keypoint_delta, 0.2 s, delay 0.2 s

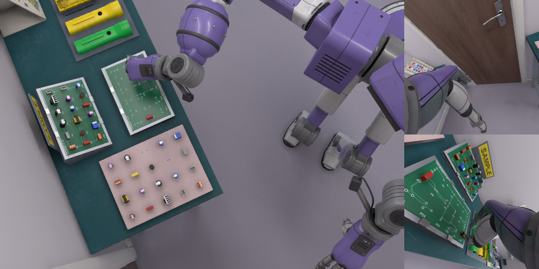R -151 1205 454, -16 80 58, -97 -4 -22, 9, tips 15 30 124, 15 64 125, 6 44 74, -10 41 66. L 311 1028 -33, 0 100 0, 53 0 85, 96, tips 15 12 123, 21 -106 124, 4 -106 125, -13 -107 122. Base. Camera 2048, 2 98 21, 100 -2 0

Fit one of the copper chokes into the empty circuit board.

R489485557515539424507539418t500500500i500500500m500500499r500499499 L500500500 B500500500
